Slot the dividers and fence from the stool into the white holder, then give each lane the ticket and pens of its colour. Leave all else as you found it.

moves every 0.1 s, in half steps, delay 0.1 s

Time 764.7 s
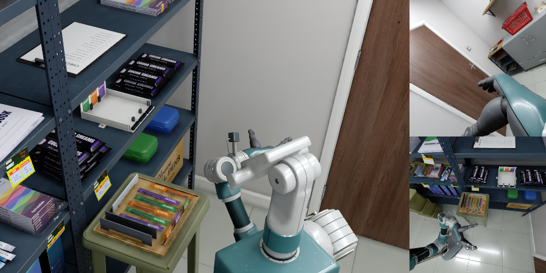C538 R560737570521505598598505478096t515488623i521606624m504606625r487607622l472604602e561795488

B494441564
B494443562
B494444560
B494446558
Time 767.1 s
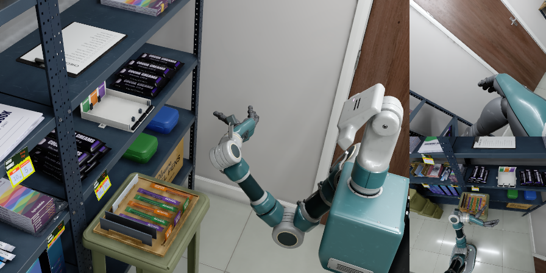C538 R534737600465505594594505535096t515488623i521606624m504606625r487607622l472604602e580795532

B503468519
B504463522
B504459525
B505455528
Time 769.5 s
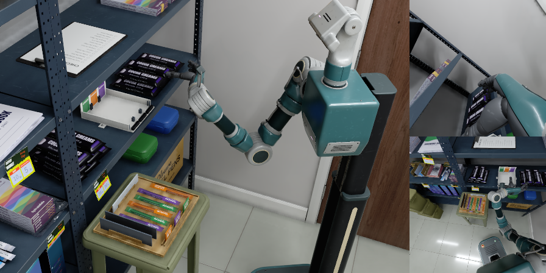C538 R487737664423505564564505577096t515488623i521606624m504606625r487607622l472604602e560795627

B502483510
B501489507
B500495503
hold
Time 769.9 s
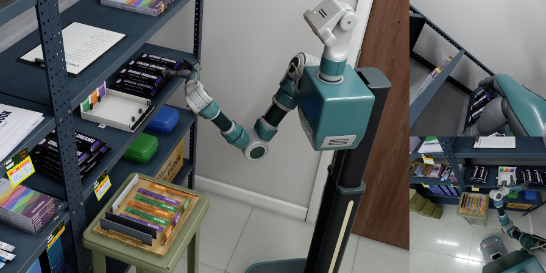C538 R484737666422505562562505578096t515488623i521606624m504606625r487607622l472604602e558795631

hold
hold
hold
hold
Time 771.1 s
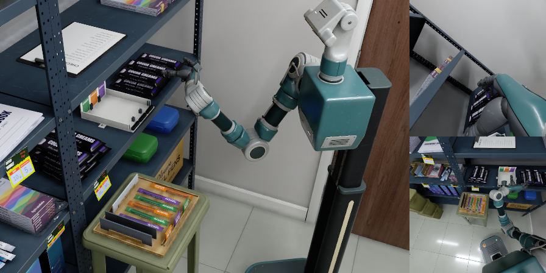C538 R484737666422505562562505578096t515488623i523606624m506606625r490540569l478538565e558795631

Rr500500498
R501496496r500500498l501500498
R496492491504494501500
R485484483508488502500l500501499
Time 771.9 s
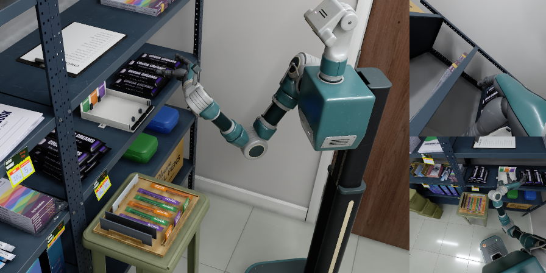C538 R477731659413498549549496587096t515488623i523606624m506606625r490540566l478539560e557795633

R449452408536452503500e487494542
R451454386542446504500e487492544
R456460365548442504500e486490550
R466474344553436502500e485488556
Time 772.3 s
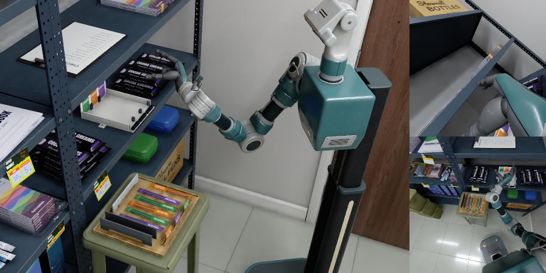C538 R465721637402487514517471594096t515488623i523606624m506606625r490540566l478539560e554793641

R480490327556430503500e485486562
R500510316558426504500e487482567
R521510333561430510500
R539490367561438520500
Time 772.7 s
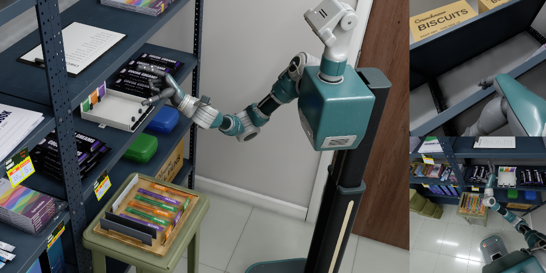C538 R463720596411491456473432568096t515488623i523606624m506606625r490540566l478539560e550789656

R551476398561446531500
R562478415562448535500e471446584
R571492429564450535500e477442583
R576498446564452537500
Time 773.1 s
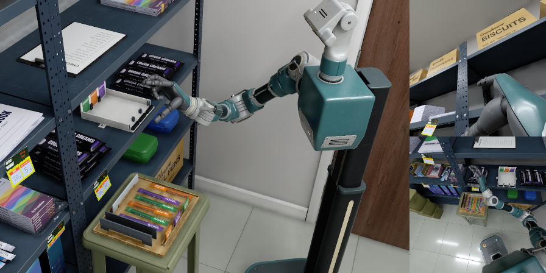C538 R475717576434500425475405521096t515488623i523606624m506606625r490540566l478539560e544778673

R576504464564456539500
R586518460564454537500
R601540435563448531500e475450525
R606564421565448521500e468462498
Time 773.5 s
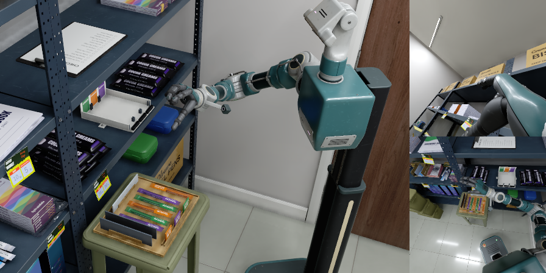C538 R494723566459523412502404474096t515488623i523606624m506606625r490540566l478539560e540765685

R589586430571458512500e466466487
R566600454574470509500e468466485
R541604480576484507500e469466490
R516602503575500505500
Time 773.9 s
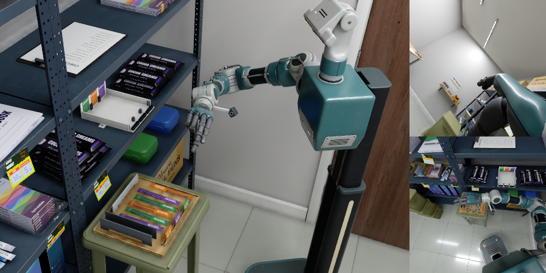C538 R508744557475564427518429431096t515488623i523606624m506606625r490540566l478539560e533757682

R491592523570512506500
R472578537564522507500
R460562545557530509500
R453546550551536512500e480460496
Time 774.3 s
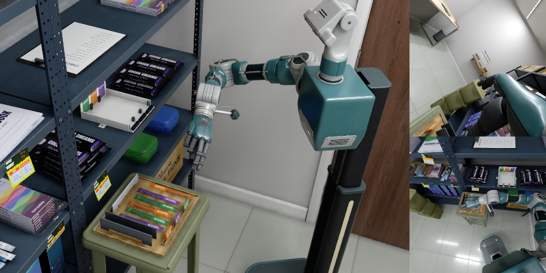C538 R502762565464588468508469405096t515488623i523606624m506606625r490540566l478539560e528750681

R453530552542538513500e482460496
R453514552534538513500e486466499
R458504549528536514500e488472498
R461498543522532515500e490476498
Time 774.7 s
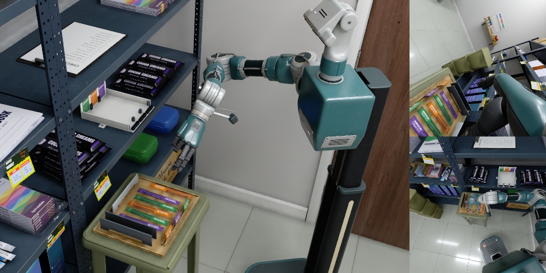C538 R491767578452588502483493402096t515488623i523606624m506606625r490540566l478539560e525743680

R468494536516528513500e494480501
R476492528510524512500e496486499
R486492520508518510500e496490499
R492494511505510505500e498496500
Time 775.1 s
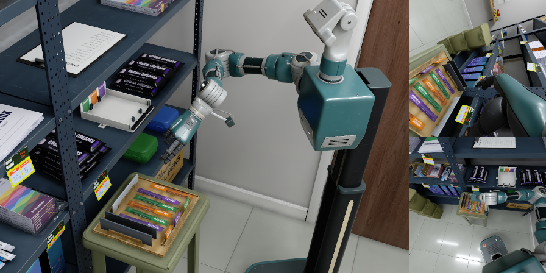C538 R485765585447583518467499406096t515488623i523606624m506606625r490540566l478539560e524739679

R497496504e500496502
hold
hold
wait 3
R507498495
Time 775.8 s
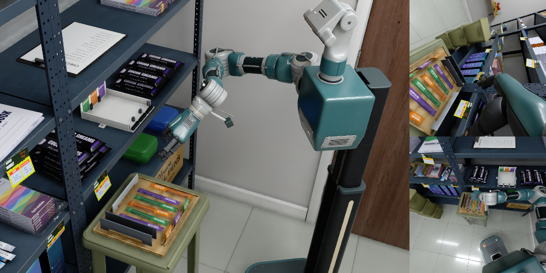C538 R484765586447582520465500406096t515488623i523606624m506606625r490540566l478539560e523739679

hold
hold
hold
R495508485t500503501i500494501m500497500
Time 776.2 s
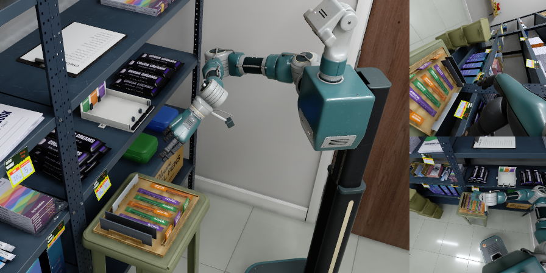C538 R485765586447582520465500406096t515488623i523606624m506606625r490540566l478539560e523739679

R485516471t500508501i500488501m500491500
R480522459t500512501i500486501m500488500
R476522455500500502500t500512500i501488500m500488500
R475524454t500511500i501489500m500488500
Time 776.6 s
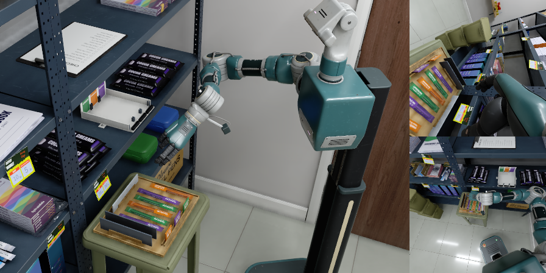C538 R481768580447582520465500406080t515498624i523591626m506596625r490540566l478539560e521740674

R476524454t500512500i500489500m500488500
R476524454t500514500i500489500m500488500
R475524452t500512500i500488500m500488500
R475524452t500510500i500488500m500488500
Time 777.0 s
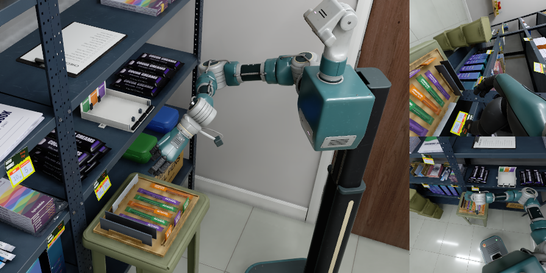C538 R475774569446582520465500406046t515516624i524575626m506578625r490540566l478539560e518744663

R475524452502500502500t500509500i500487500m500488500
R475524454t500509500i500494500m500488500
R475524454t500510500i500495500m500495500
R477524453t500504500m500495500
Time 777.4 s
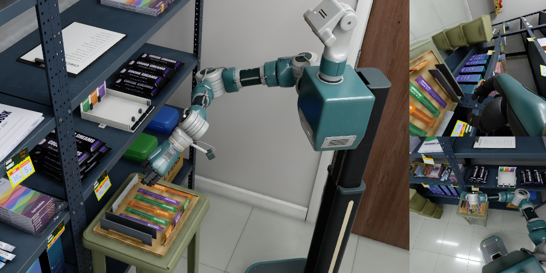C538 R469780559446582521465501406023t515527625i524564626m506564626r490540566l478539560e517746653

R477524453t500504500
R475524452t500503499i499497499m500497499e497502453
R475524454t501512497i499494498m500494498r500501498l500500498
R476526458t500502500i500499500m500499500r500501500l501500500
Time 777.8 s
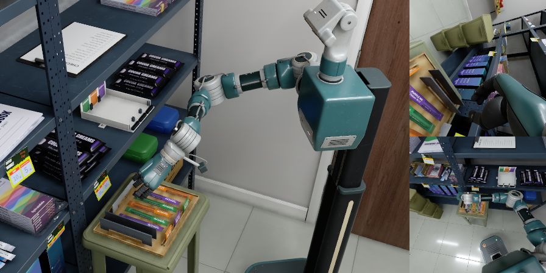C538 R464784551446582521465501406015t515531624i523561625m506561625r490540566l478539560e516747645

R481532462i501502501m500502501r500500501
R485538471l500500501
R492542480i500502500
R496540489
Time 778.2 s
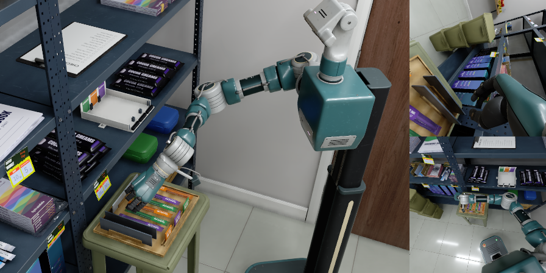C538 R459793544446582521465500406014t515532624i524561626m506562625r490540566l479539560e517750635

R501532496
R502518498
hold
hold
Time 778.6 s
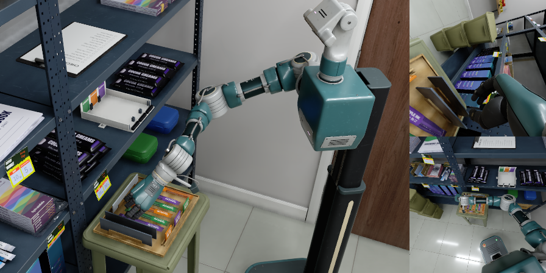C538 R459797543446582520465500406015t515532624i524562625m506562625r490540566l478539560e518753634

hold
hold
hold
R502498500
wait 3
R499512496500502500500
R495528493
R490544488500502500500
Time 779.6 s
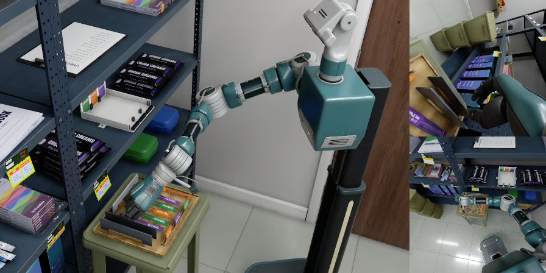C538 R458800543446582521464500407015t515532624i524562625m506562625r490540566l478539560e519754633

R489552485500502500500
R491556486500502500500
R492552490500502500500e510514471
R495542495
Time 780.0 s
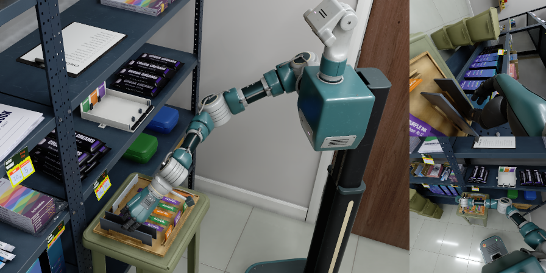C538 R456811540447582522463500407015t515532624i524562625m506562626r490540566l478539560e521757627

R500530498
R504516499
hold
hold
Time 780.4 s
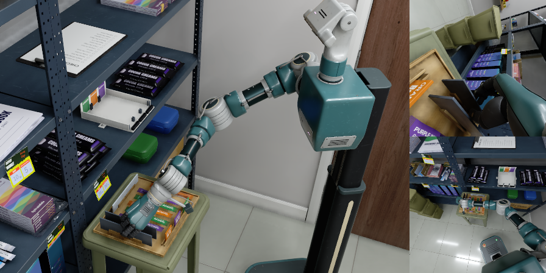C538 R456816540447582522463500407015t515532624i524562625m506562626r490540566l478539560e522759626

Rt500503500i500497500m500497500
Rt500505500i500495500m500495500
Rt500505500i500495500m500494500
Rt500504500i500495500m500494500
Rt500504500i500495500m500494500
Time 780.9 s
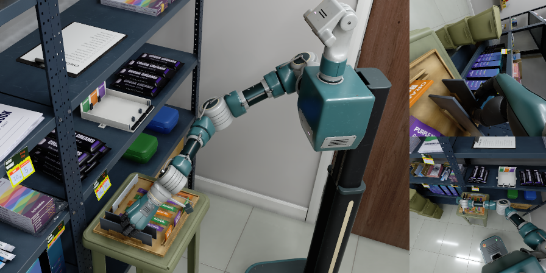C538 R455816540447582522463500407004t515537624i524556626m506556626r490540566l478539560e522759626

Rt500504500i500494500m500495500
Rt500503499i500499499m500498499
Rt500507497i499498498m500498497r500500497l501500498
R500498500m500498498
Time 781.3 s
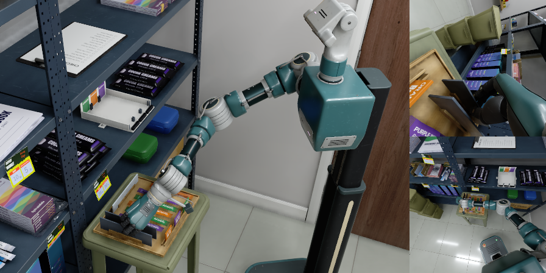C538 R455815540447582522462500407001t515538625i524554625m506554626r490540566l479539559e522759626

R502482498t500508498i499496499m500495498r500500497l501500497
R502462498r500500497
R502440498r500500497l500500498
R504426501
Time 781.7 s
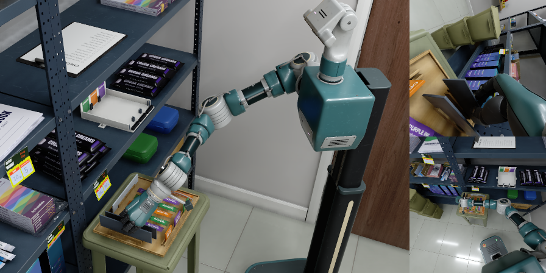C538 R455809540447582522462500407000t515538625i524554626m507553626r490540562l479539556e521756628

R507412514t501507498r500501498l500500498
R512408533e478460547
R520428561e483470574
R527456587r499501499l500501499e493486595
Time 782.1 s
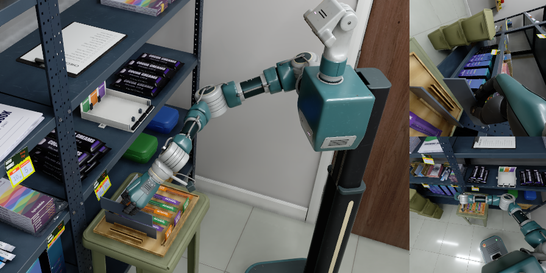C538 R457791547446582521463500407000t515538625i524554626m507553626r490541560l479540554e517749638

R533476602e505496609
R534482607
R534484605
R532484604500498498500
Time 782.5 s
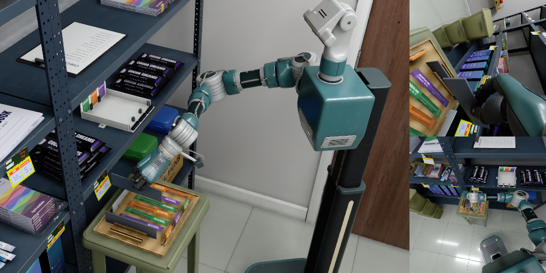C538 R464787569446582521463500407000t516538625i524554626m507553626r490541559l478541554e519749660

R533484602
R532486604
R532484604e545476603
R532484604e551472600
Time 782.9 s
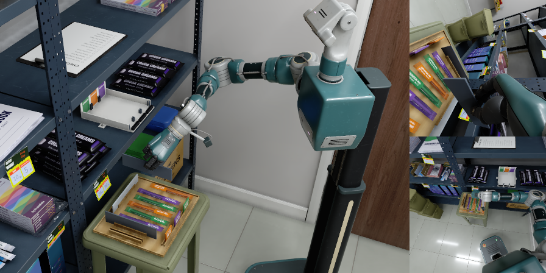C538 R469784588447582520464500407000t516538625i524554626m507553626r490541559l478541554e525747677

R533482602e558468597
R533484602500498500500e567466593
R532482604
R532482604
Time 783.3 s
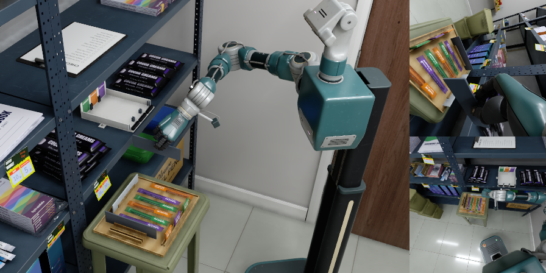C538 R476780613446582520465499406000t516538625i524554626m507553626r490541559l478541554e541738702

R533482602
R533482602
R530482604
R526482605500498500500
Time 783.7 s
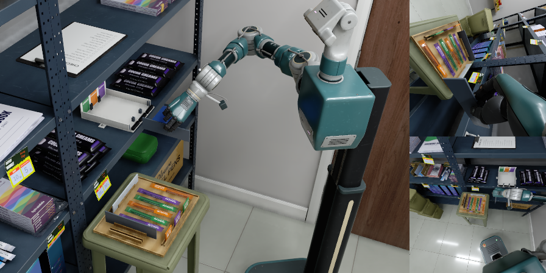C538 R483776635446582520465500406000t516538625i524554626m507553626r490541559l478541554e560729717

R516484605
R499484606
R472488600
R447492589
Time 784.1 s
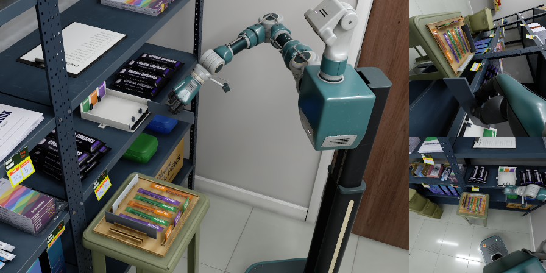C538 R482773657446582519466499406000t516538625i524554626m507553626r490541559l478541554e576721723

R424496573
R411498558502500500500
R405500548
R404500544
